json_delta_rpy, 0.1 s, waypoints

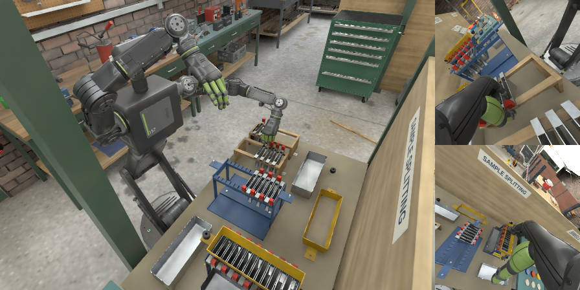R 427 9 625, 0 0 -100, 100 0 0, 96, tips 15 -12 123, 21 106 124, 4 106 125, -13 107 122, -28 104 102. L 413 451 124, 0 0 -100, -11 99 0, 15, tips 15 -26 124, 15 -67 125, 7 -44 75, -10 -40 66, -21 -39 59. Base. Camera 892 -489 1024, -50 55 -67, 77 64 -5

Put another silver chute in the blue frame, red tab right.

{"right": {"position": {"x": -0.1, "y": 0.0, "z": 0.0}, "rotation": {"roll": 0.1, "pitch": 0.0, "yaw": 0.0}, "thumb": {"thumb_x": -0.1, "thumb_y": 0.0, "thumb_z": 0.0}}, "left": {"position": {"x": 0.1, "y": 0.0, "z": 0.0}, "grip": 0.07, "thumb": {"thumb_x": 0.1, "thumb_y": -5.6, "thumb_z": 0.0}, "index": {"index_x": 0.0, "index_y": 6.6, "index_z": 0.1}, "middle": {"middle_x": 0.0, "middle_y": -0.1, "middle_z": 0.2}, "ring": {"ring_x": 0.0, "ring_y": -0.2, "ring_z": 0.0}, "little": {"little_x": 0.3, "little_y": 0.0, "little_z": 0.0}}, "base": {"forward": 0.2, "left": 0.2, "turn_left": 0.0}}
